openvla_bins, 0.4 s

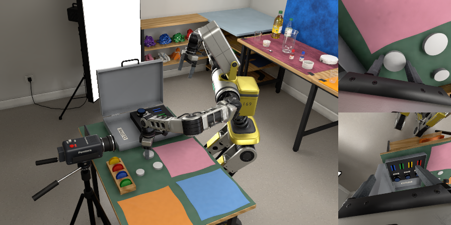R 94 -242 1950, -25 88 41, 47 48 -74, 110. L -109 217 1725, -3 84 54, -15 53 -84, 56. Base. Camera 1130, 3 -84 -54

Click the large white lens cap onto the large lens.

128 128 128 128 128 128 255 129 113 118 128 128 128 108 128 128 128
